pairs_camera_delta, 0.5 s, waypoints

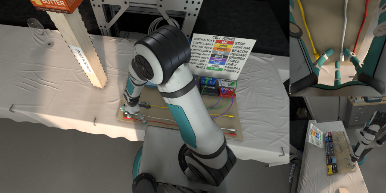R -82 103 897, -7 46 89, -88 39 -27, 118, tips 0 -118 127, 112 -37 129, 14 18 147, -35 48 146, -20 -6 146. Base. Camera 869, 0 -47 -88

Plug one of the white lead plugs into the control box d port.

position x=-14 y=+4 z=-1 rotation rx=+0.2 ry=+3.1 rz=+5.9 grip=+1 thumb thumb_x=+0 thumb_y=+0 thumb_z=+0 middle middle_x=-2 middle_y=+2 middle_z=+0 ring ring_x=+0 ring_y=+0 ring_z=+0 little little_x=-1 little_y=-1 little_z=+1 | base forward=+0 left=+0 turn_left=+0.0
